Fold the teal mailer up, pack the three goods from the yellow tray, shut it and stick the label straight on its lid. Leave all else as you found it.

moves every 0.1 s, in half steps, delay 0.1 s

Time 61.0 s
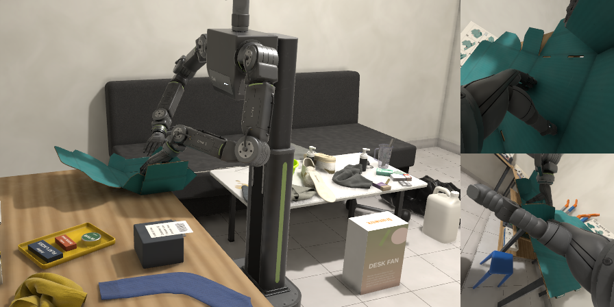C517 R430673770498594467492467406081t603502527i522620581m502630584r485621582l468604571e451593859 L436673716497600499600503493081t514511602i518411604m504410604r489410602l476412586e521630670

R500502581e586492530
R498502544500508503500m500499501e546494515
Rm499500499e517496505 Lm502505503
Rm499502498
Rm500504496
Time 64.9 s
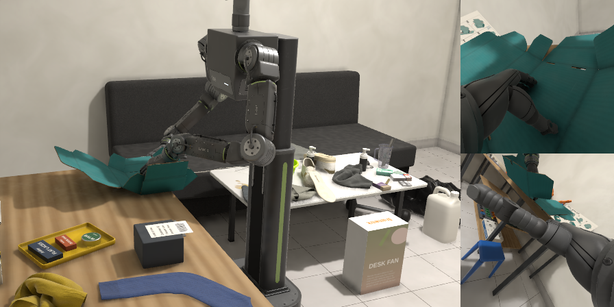C517 R426689791485588456471453416081t603501527i522620581m504629585r485621582l468604571e486612853 L436672715496595532600506494081t515511602i518411604m506411606r490409602l476412586e525625662

R460414467504478498500e422442548 Lt499495501
R454420450506468497500e396446535
R454430434507462498500i501501499 Lm499504501r500502500
R463440421510460498500
R478456410513462498500i502503496 Lt499495501m498502501
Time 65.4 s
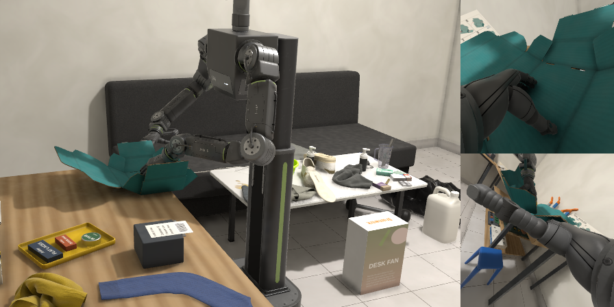C517 R419675783493590457486457411081t603501527i522619583m504629585r485621582l468604571e472603859 L436672715496594533600506494081t514511602i518411604m506413606r489409602l476412586e525625662

R494470403514466499500i502504495 Lr500503501
R506482398517470499500i502504494 Lm497501501
R517488397521472500500i502504495
R523492400526476502500i500500499 Lm497500501r500503501
R528498409533482503500i497493509 Lt499495501m496499501r500503501
